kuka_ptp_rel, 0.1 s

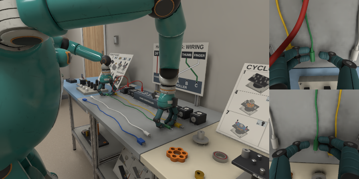R joints 104 60 -122 93 106 -46 37, 487 -272 807, 0 1 -100, 99 12 0, 20, tips 0 -19 129, 12 18 131, -12 19 131. L joints 74 65 -78 94 84 -70 41, 481 283 803, 0 -1 -100, -100 9 -1, 21, tips 0 20 129, 12 -18 131, -12 -18 131. Torso joints 470. Base. Camera 26 -729 1126, 54 80 -25, 83 -56 1

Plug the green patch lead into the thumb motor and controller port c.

R: GRIP(20.0)
L: GRIP(21.0)
